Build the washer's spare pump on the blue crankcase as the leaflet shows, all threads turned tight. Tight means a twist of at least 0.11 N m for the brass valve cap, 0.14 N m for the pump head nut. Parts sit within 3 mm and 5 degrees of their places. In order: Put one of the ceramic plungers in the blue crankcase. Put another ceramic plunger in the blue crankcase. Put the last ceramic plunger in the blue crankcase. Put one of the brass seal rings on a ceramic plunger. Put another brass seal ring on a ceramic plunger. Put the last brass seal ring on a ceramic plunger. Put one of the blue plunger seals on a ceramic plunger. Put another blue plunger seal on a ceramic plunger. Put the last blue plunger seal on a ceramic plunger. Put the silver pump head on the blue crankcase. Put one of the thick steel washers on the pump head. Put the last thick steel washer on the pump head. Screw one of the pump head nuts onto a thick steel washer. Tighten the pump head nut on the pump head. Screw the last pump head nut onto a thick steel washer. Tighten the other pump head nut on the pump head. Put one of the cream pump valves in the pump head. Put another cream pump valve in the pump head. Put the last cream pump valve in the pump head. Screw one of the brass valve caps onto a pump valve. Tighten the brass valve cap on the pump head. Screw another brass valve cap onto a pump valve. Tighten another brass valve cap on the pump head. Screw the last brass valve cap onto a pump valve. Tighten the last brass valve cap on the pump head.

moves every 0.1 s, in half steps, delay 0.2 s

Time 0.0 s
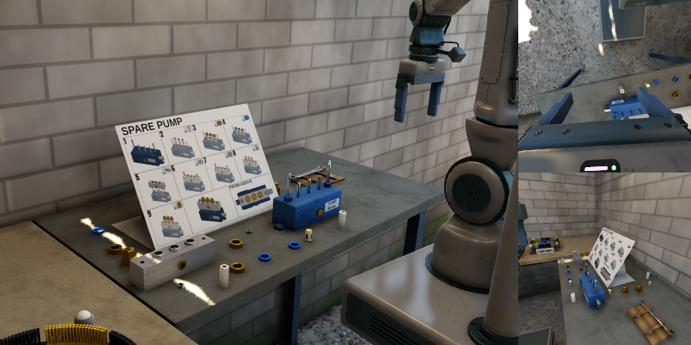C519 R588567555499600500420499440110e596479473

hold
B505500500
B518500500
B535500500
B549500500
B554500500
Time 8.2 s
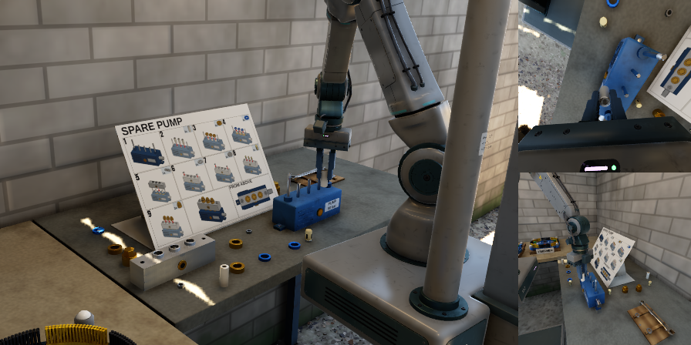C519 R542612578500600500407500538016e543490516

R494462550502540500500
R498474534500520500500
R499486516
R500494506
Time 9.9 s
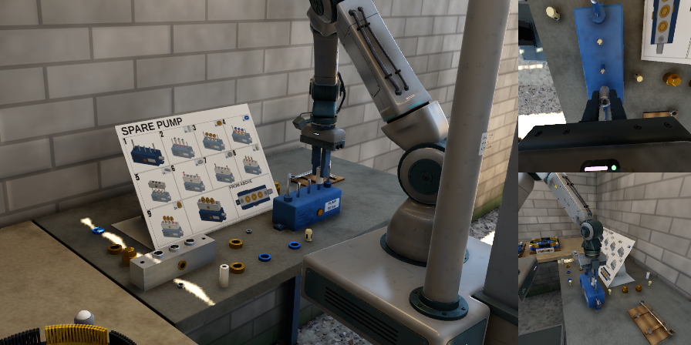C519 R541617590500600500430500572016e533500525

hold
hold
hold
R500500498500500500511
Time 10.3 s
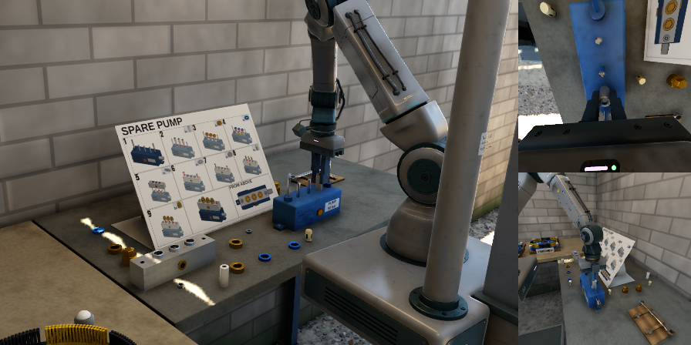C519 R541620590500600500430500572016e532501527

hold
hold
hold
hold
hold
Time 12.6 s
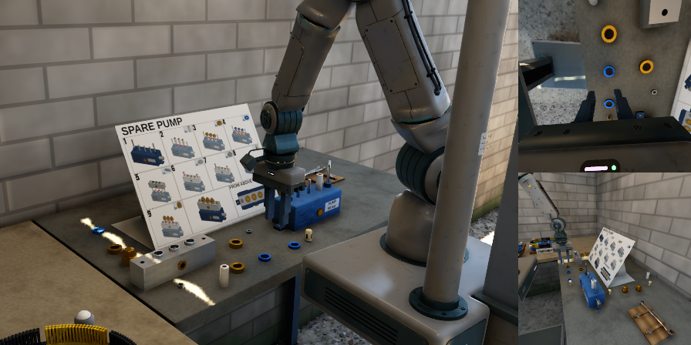C519 R508621521500600501429500570031e536489482

R414522418
R427518431
R448512452
R465506470
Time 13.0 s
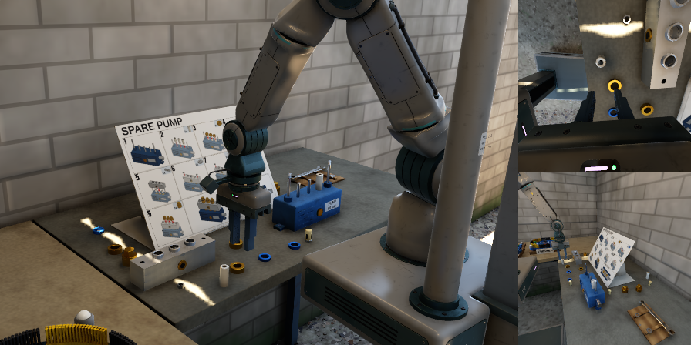C519 R490626502500600500428500570031e528495470

R481502487
R494502494
hold
hold
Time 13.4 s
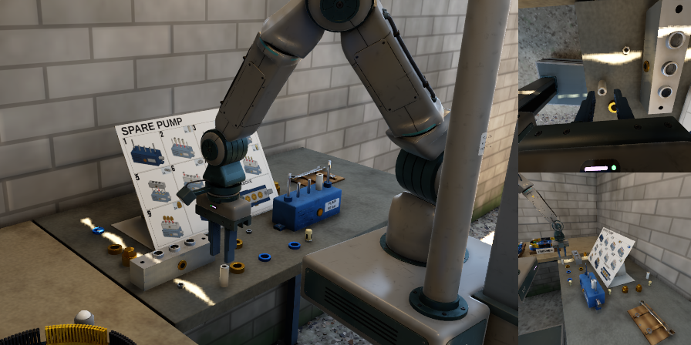C519 R482628495500600500428500570031e525498465

hold
R504510502
R510522500
R510536500e476518499
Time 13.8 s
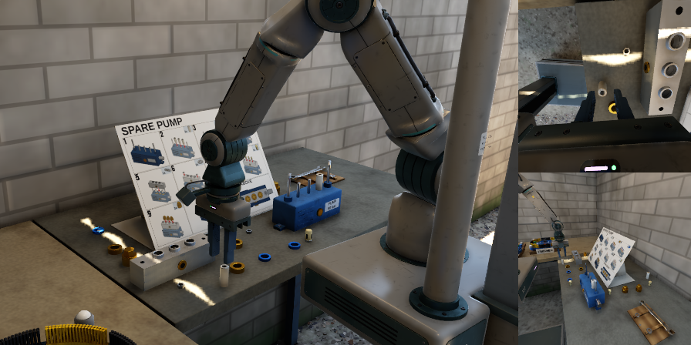C519 R482628494500600500428500570031e525498465

R508542500
R504536500
R502526500
R500514500
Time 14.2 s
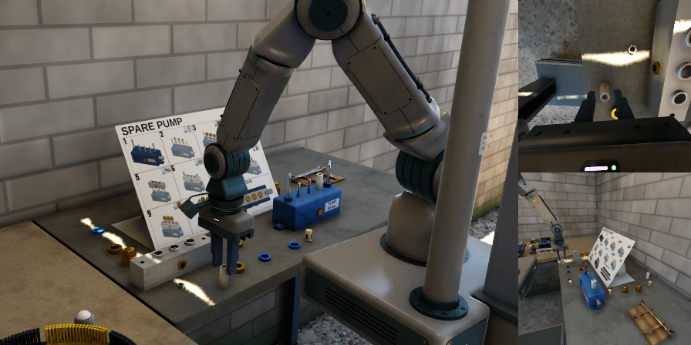C519 R484635494500600500428500570031e521501465

R500508500
hold
hold
hold
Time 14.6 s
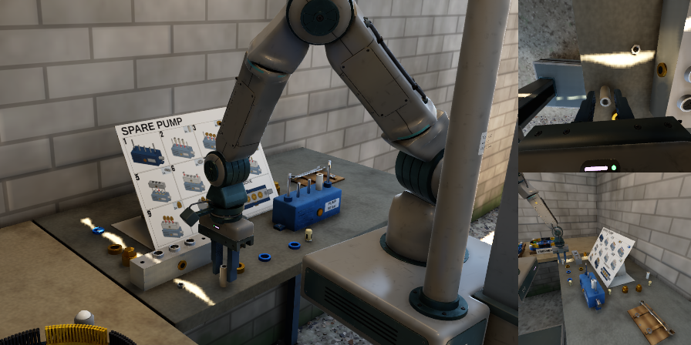C519 R484638494500600500428500570031e518503466

R500500500500500500481
hold
hold
hold
hold
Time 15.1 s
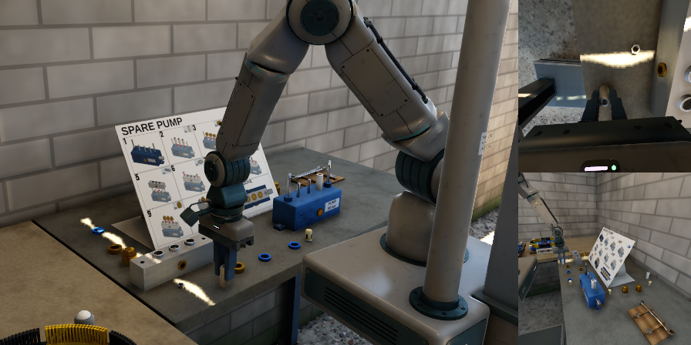C519 R484638494500600500428500570017e518503466

R500498500500500500495
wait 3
R506486508
R517470517
R542458540
R567454561
R584456580
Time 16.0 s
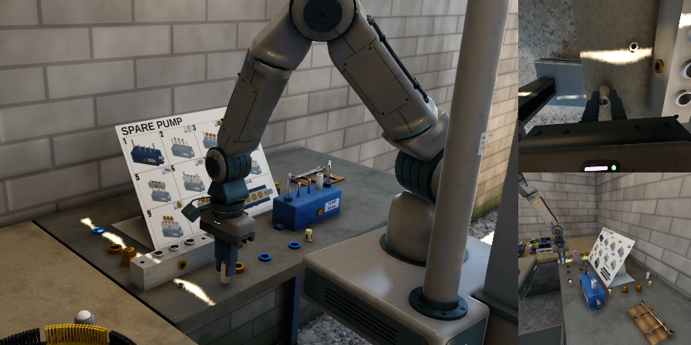C519 R485635496500600500428500570017e520501467

R592458590
R593460596
R589460600
R581460606
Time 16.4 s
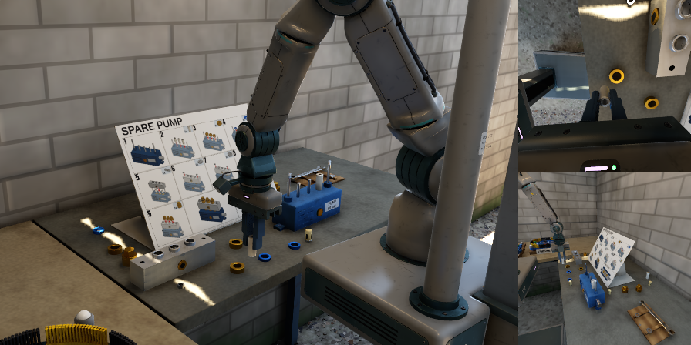C519 R500626510499600500428500570017e531492477

R575460613
R565460617
R560460621502500498500
R552462624e496506542
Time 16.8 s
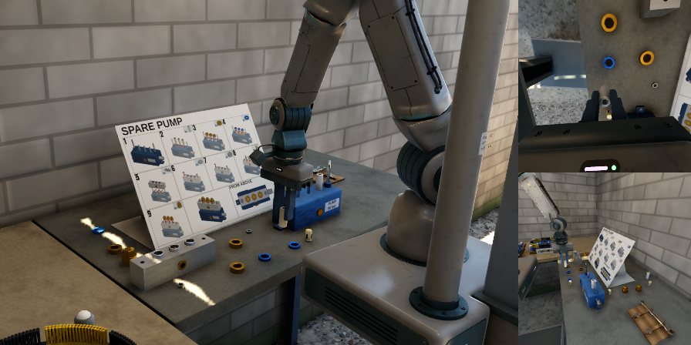C519 R516618531499600500428500570017e540486489

R546462626
R540462624500500498500
R536464622
R529468609
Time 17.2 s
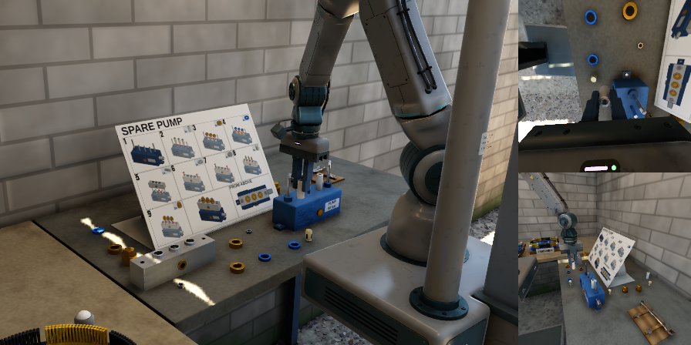C519 R526611555499600500428500570017e541487498

R522474589
R515480563
R510488542
R505494520
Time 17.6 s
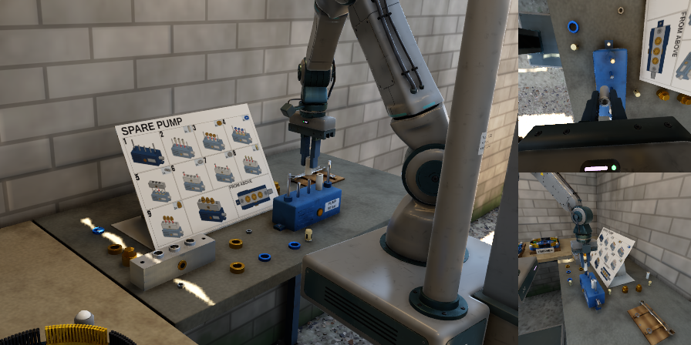C519 R532604577500600499428500570017e538490509

hold
hold
hold
hold
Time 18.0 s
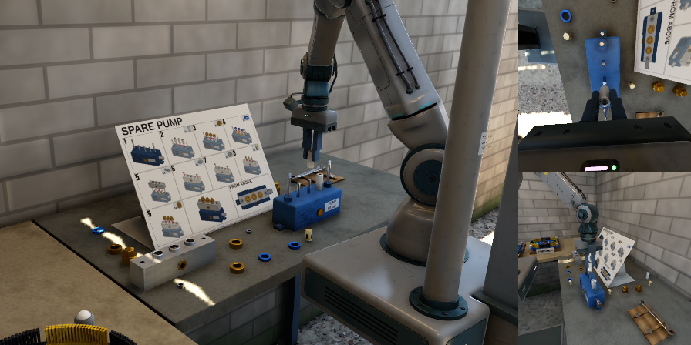C519 R533603583500600500428500570017e537492512

R498518502
R498536502
R498546502
R498542500
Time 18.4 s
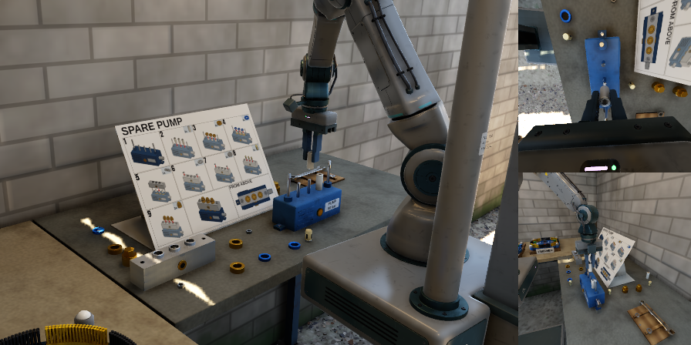C519 R533605583500600500428500570017e537492513

R500536500
R500536500
R498536502
R498534502
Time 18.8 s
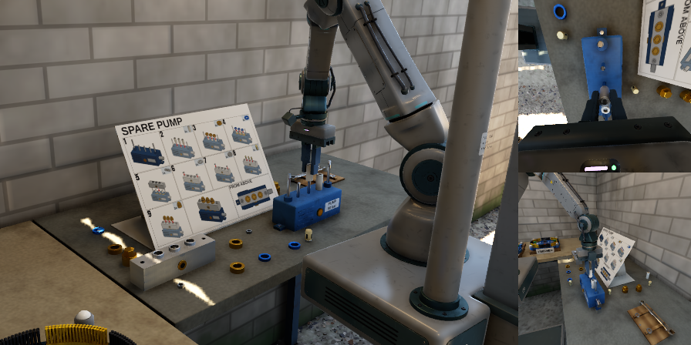C519 R533613583500600500428500570017e534495517

R498530500
R498526500
R498516500
hold
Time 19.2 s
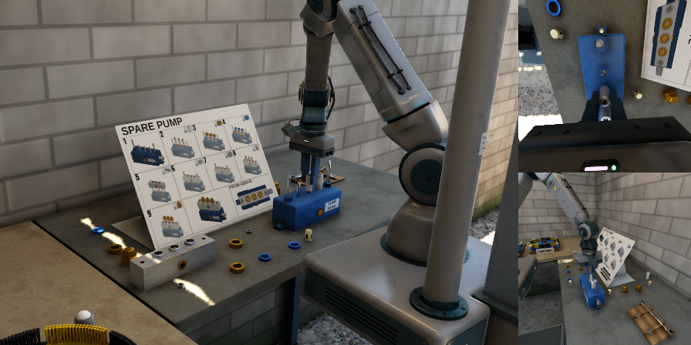C519 R533619583500600500428500570017e532498520

hold
R498500500500500500510
hold
hold
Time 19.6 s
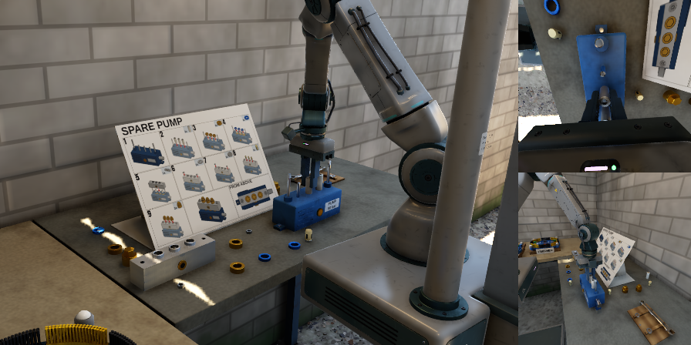C519 R533621583500600500428500570018e531499522

hold
R500500500
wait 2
R500480502
R502456506500498500500e507486476
R507424522500492500500e519476473
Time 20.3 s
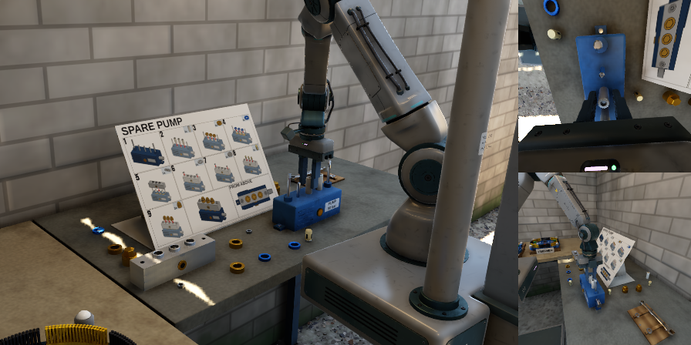C519 R533621583500600500428500570027e531499522

R516406541500482500500
R525400573500462500500
R534412595500438498500
R539428608498418498500
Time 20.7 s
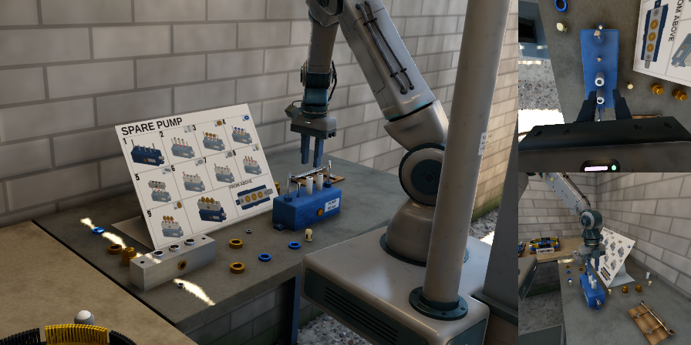C519 R535605588500600500423500563027e535495518

R539442610498406498500
R541452610498402500500
R539456612500402500500e530536579
R539458616500406500500
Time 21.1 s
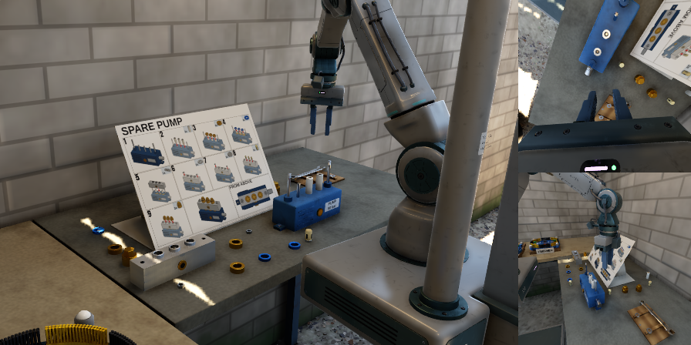C519 R542591610500600500401500511027e542496528

R540458618500414500500
R537462608500434500500
R532468591500456500500
R519478565500478500500
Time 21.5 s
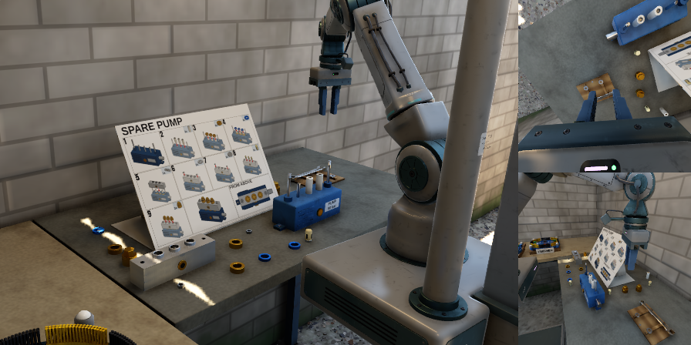C519 R550582633500600500413500452027e549504545

R512484543502492500500
R507492522502498500500
hold
hold
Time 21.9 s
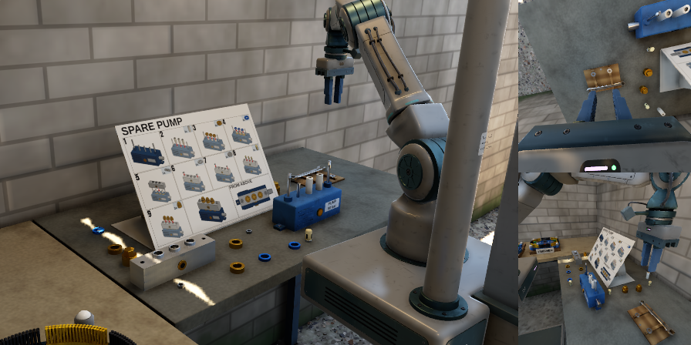C519 R554578645500600500420500439027e554514557

hold
B504500500
B516500500
B531500500
B540500500
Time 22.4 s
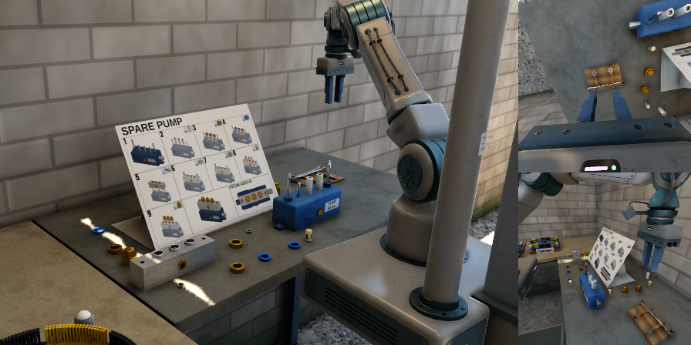C519 R554578646500600500421500439027e554515558

B535500500
B520500500
hold
hold
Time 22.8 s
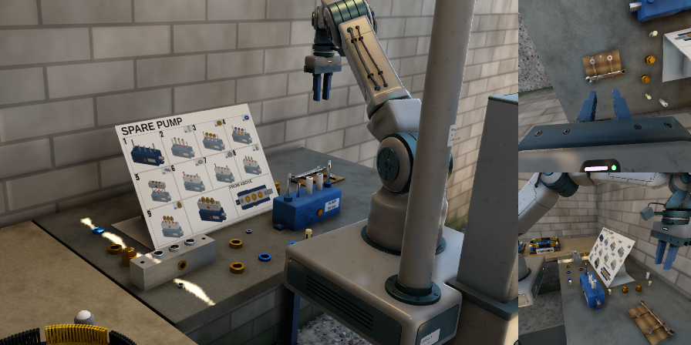C519 R545578657500600500421500439027e546515569

hold
hold
hold
hold
